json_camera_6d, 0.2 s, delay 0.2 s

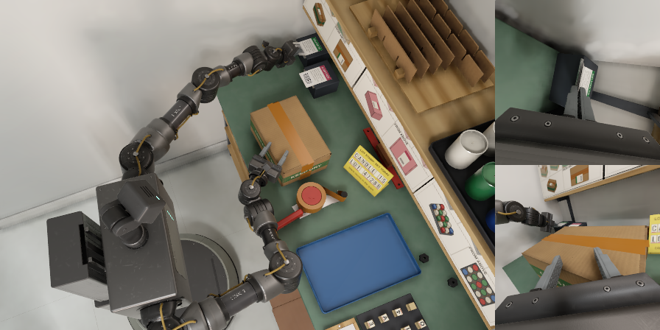R 109 -55 1539, 50 -72 48, 87 45 -22, 60. L 215 -483 1787, 64 -32 69, 49 -52 -70, 3. Base. Camera 1535, -3 -40 -91
{"right": {"position": [0.109, -0.055, 1.539], "rotation": [0.059, -0.527, -0.848, 0.867, 0.449, -0.218], "gripper": 0.060}, "left": {"position": [0.215, -0.483, 1.787], "rotation": [-0.588, -0.790, 0.175, 0.491, -0.520, -0.699], "gripper": 0.003}, "base": [0.000, 0.000, 0.000]}

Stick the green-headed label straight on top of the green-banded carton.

{"right": {"position": [0.111, -0.053, 1.548], "rotation": [0.071, -0.544, -0.836, 0.867, 0.448, -0.219], "gripper": 0.060}, "left": {"position": [0.209, -0.481, 1.786], "rotation": [-0.585, -0.792, 0.174, 0.507, -0.525, -0.684], "gripper": 0.000}, "base": [0.000, 0.000, -0.001]}
